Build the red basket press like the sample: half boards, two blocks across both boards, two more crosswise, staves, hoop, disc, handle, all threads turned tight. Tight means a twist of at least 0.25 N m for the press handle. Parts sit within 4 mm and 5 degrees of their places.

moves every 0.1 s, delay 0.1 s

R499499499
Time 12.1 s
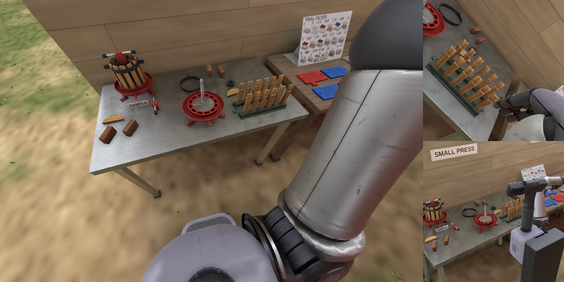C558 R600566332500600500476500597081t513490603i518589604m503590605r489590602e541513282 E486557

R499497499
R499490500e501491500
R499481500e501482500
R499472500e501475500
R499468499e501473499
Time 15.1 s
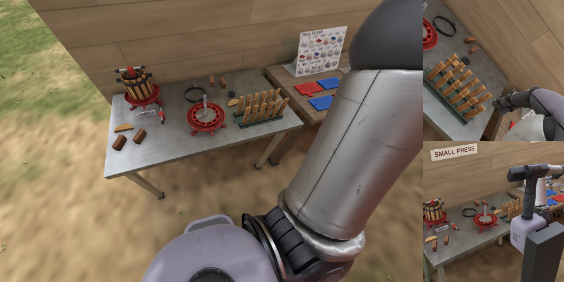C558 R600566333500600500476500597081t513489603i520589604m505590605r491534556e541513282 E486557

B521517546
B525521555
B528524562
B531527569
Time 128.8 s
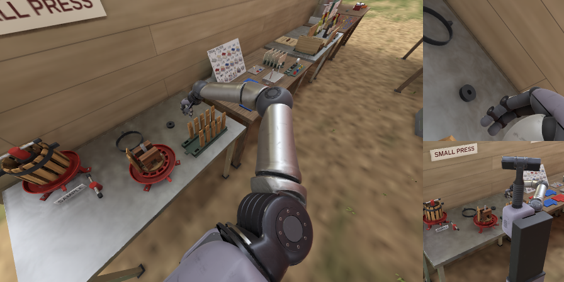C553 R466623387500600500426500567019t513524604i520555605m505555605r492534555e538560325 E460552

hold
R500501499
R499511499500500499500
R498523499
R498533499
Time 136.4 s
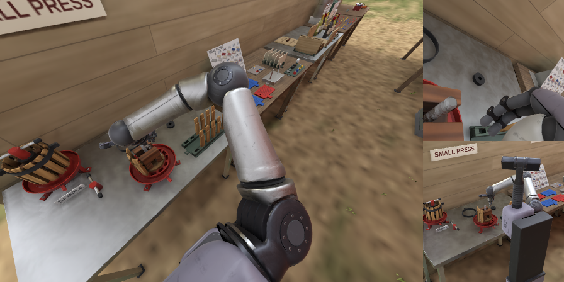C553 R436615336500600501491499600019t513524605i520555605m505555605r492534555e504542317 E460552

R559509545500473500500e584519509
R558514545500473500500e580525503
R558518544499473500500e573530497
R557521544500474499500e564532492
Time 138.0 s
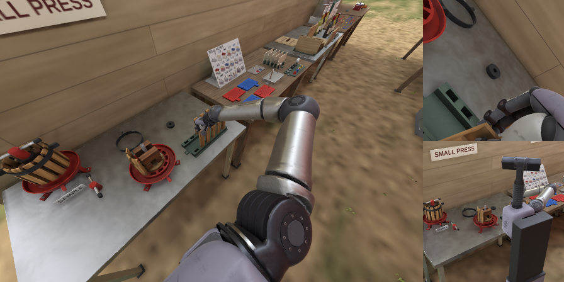C553 R482641372500600500426500567006t513530605i521548606m505548606r492534555e554563320 E460552

Rt501508497i499497498m500498498r500500499
Rt501513495i499496498m500496497r500500497
Ri499495498m500494497
Rt501512496i499494498
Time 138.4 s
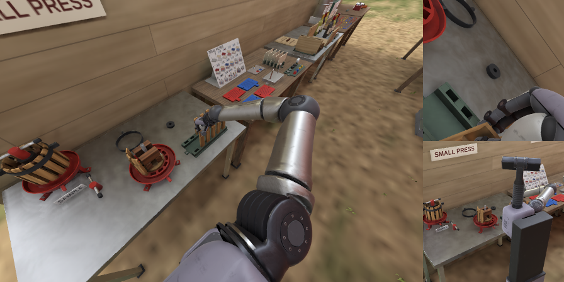C553 R482641372501600500426500567004t513531604i520548606m505548605r492534554e554563320 E460552

Rr500500498
R500497499r500500498
R500485499
R498471497r500500498
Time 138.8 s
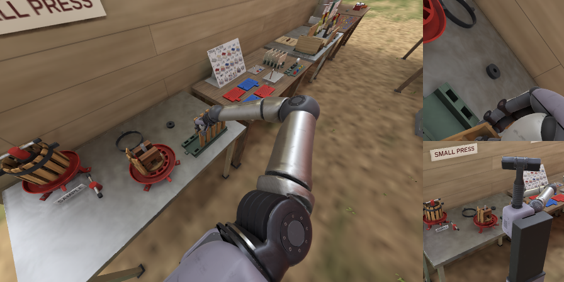C553 R482641372501600500426500567004t513531604i521547605m506548605r492534551e554562320 E460552

R490460487500503501500
R479458474500506501500e508491494
R466463460500510500500r500501498e497487499
R457469451501512500500
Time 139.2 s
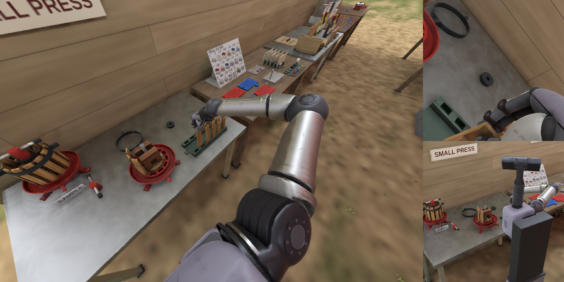C553 R476627365500600500430500571004t513531604i521547605m506548605r492534549e556559318 E460552

R452476445501514500500
R451479443501514501500
R451482442500515501500r500501499
R450485442500515501500
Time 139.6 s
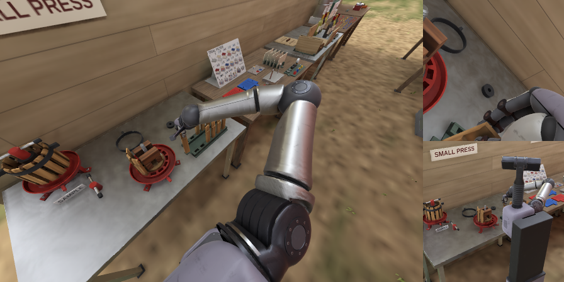C553 R461620348500600501441499581004t513531604i521547605m506548605r492535548e549552320 E460552

R449490441500515501500e433475503
R449494441500514501500
R449497441500514501500
R450500444500514500500
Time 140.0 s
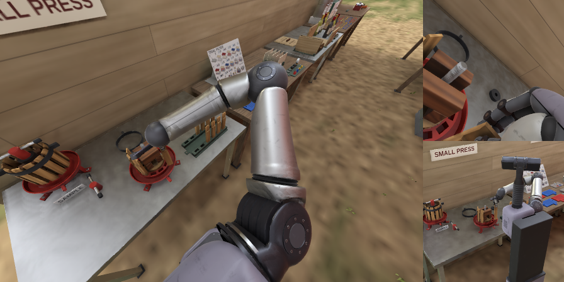C553 R442616326499600502458498591004t513531604i521547605m506548605r492536547e519541320 E460552

R455505461500512500500e434499486
R463510481500508500500
R474512504500505501500
R485512517
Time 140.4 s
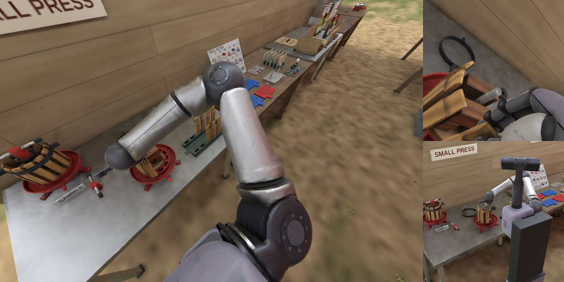C553 R429618316500600502469498595004t513531604i521547605m506548605r492536547e503541317 E460552

R493508516
hold
R499500502
hold
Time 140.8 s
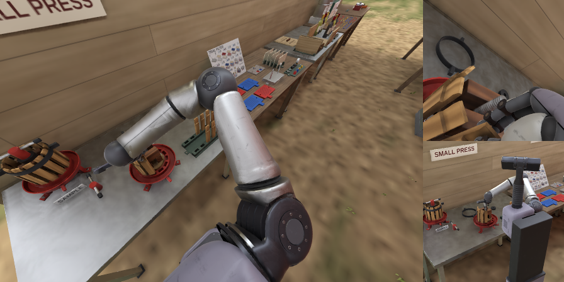C553 R426621321499600502470498595004t513531604i521547605m506548605r492536547e499544316 E460552

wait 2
R501499499
R502499498
R501500498
R501502498
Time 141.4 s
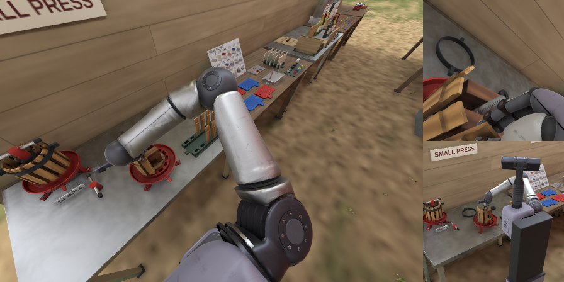C553 R426621321499600502470498595004t513531604i521547605m506548605r492536547e499544317 E460552

R500504499
R500506499
R500507499
R499507499
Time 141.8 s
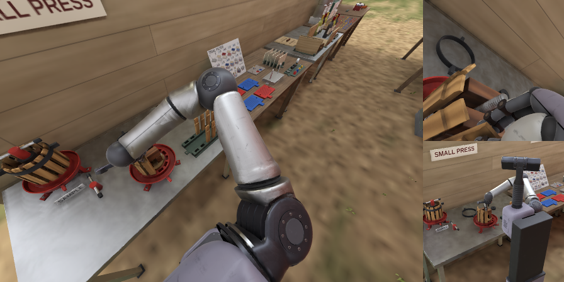C553 R427623321499600502470498595004t513531604i521547605m506548605r492536547e499544317 E460552

R499506499
R499506499
R499506498
R500506498t502511496m499493497
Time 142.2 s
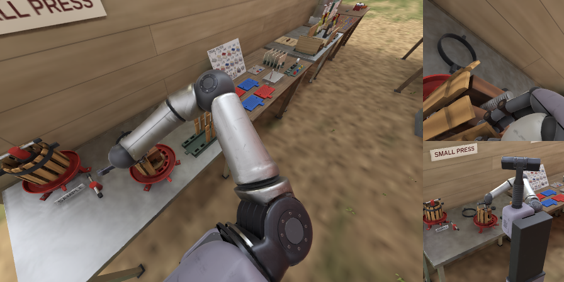C553 R426626321499600502470498595004t513531604i521547605m506548605r492536547e498545317 E460552

R500505499
R500503499
hold
hold
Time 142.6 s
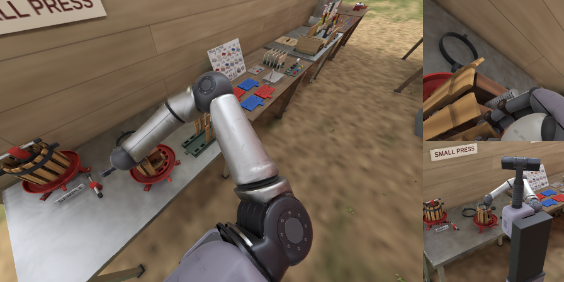C553 R426627321499600502470498595004t513531604i521547605m505547605r492536547e497546317 E460552

hold
R500500499t501507498i499497499m500497499
Rt500501500i500499500m500499500
Rt500499500i500501500m500501500
R500500499t500498500i500503500m500502500
Rt500497500i500504500m500504500
R500497499t500494500i500506500m500506500r500499501
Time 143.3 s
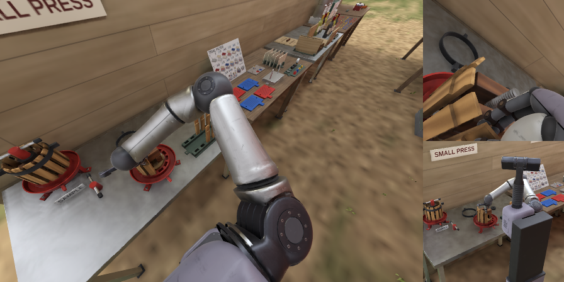C553 R426628321499600502470498595007t513529605i521549606m505549606r492536547e497546317 E460552

R501486501m500506500r500499504e507496501
R503474505500499500500r500498505e515490502
R513467519500495500500i499501500r500498505e532488506
R523467535500492500500r500499504e547489509
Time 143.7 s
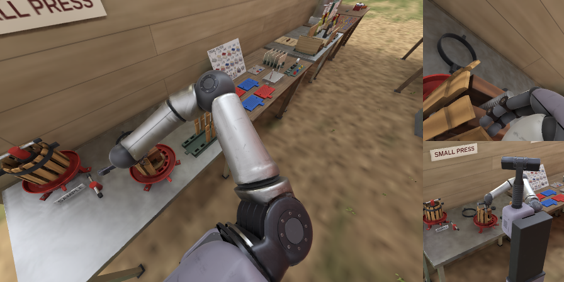C553 R427624322499600502470498595019t513524605i521554606m506555606r492534550e499545317 E460552

R533477549499489499500r500500503e557497512
R537486557499489499500e558504511
R539496559499488500500e556510509
R538500560500488500500r500500501e551515507
